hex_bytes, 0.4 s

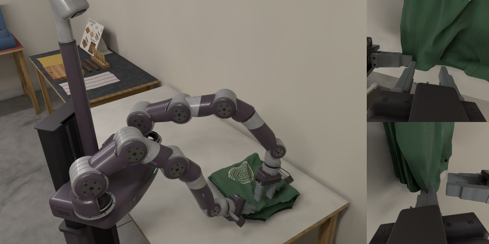R 211 1055 1099, 77 49 41, 36 -86 35, 4. L 264 1021 1132, -19 98 -10, 86 21 46, 54. Base. Camera 1137, -3 50 87, 100 6 0

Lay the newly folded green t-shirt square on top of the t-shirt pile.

800800800800800800F997F480F8577DA8027FF6C1800800800
